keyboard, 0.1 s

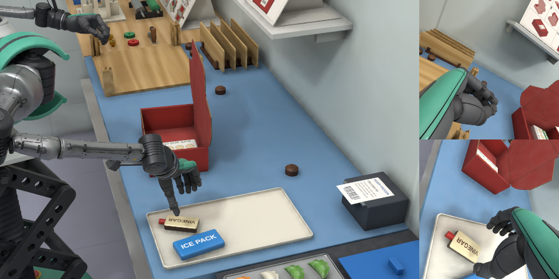R -79 887 1149, 21 98 -4, 17 0 98, 65, tips 15 6 125, 21 87 125, 4 87 125, -12 88 121, -27 88 110. L -344 762 1836, 61 31 -72, -78 7 -63, 0, tips 15 -41 124, 21 -51 126, 4 -49 125, -13 -51 122, -28 -53 109. Base. Camera 975, -1 53 85, 100 1 0

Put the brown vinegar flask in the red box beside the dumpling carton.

R> a1 f14 s1
